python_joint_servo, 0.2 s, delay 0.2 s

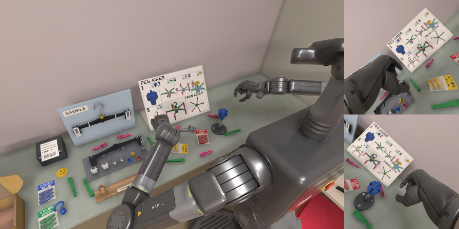R joints 56 75 -67 130 33 -49 58, 449 -250 1027, 30 9 -95, 93 22 31, 12, tips 15 28 125, 15 66 125, 6 44 75, -10 40 66, -21 39 60. L joints 20 53 -30 132 25 -63 41, 439 200 1003, 33 -9 -94, -91 24 -34, 32, tips 15 -15 125, 15 -79 125, 6 -44 74, -10 -40 66, -21 -39 59. Torso joints 368. Base. Camera -151 476 1709, 64 -35 -68, -46 -89 1
right.servo_j([0.977, 1.304, -1.170, 2.262, 0.579, -0.853, 1.019])
right.gripper.move(0.012)
right.move_thumb(0.015, 0.028, 0.125)
right.move_index(0.015, 0.066, 0.125)
right.move_middle(0.006, 0.044, 0.075)
right.move_ring(-0.010, 0.040, 0.066)
right.move_little(-0.021, 0.039, 0.060)
left.servo_j([0.353, 0.928, -0.521, 2.310, 0.433, -1.108, 0.723])
left.gripper.move(0.032)
left.move_thumb(0.015, -0.015, 0.125)
left.move_index(0.015, -0.079, 0.125)
left.move_middle(0.006, -0.044, 0.074)
left.move_ring(-0.010, -0.040, 0.066)
left.move_little(-0.021, -0.039, 0.059)
torso.move(0.368)
base.move(0.000, 0.000, 0.000)

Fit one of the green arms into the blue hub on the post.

right.servo_j([0.887, 1.256, -1.203, 2.254, 0.494, -0.999, 1.159])
right.move_middle(0.006, 0.043, 0.074)
right.move_ring(-0.010, 0.040, 0.065)
left.servo_j([0.352, 0.928, -0.520, 2.310, 0.432, -1.107, 0.723])
left.gripper.move(0.031)
left.move_middle(0.006, -0.044, 0.075)
left.move_ring(-0.010, -0.040, 0.065)
